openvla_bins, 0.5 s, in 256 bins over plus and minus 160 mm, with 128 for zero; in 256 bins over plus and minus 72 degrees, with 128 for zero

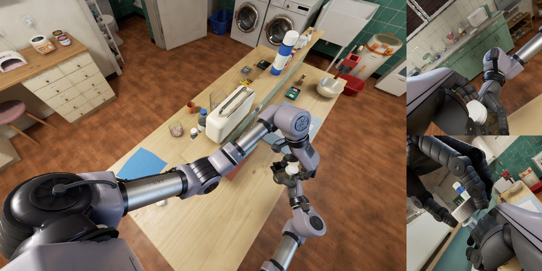R 295 127 657, -70 -51 50, 69 -65 30, 0, tips 16 37 121, 21 53 122, 5 43 119, -11 48 120, -32 64 108. L 326 126 582, 0 53 85, -75 -56 35, 47, tips 15 -16 124, 23 -78 126, 5 -78 126, -13 -77 122, -34 -77 110. Base. Camera 921, 0 -51 -86

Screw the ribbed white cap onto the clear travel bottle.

135 124 131 128 139 147 0 127 129 128 128 128 128 128 128 128 128 128 128 129 128 129 129 129 128 129 111 100 124 128 128 128 128 128 128 128 128 128 128 128 128 128 128 128 128 128 128
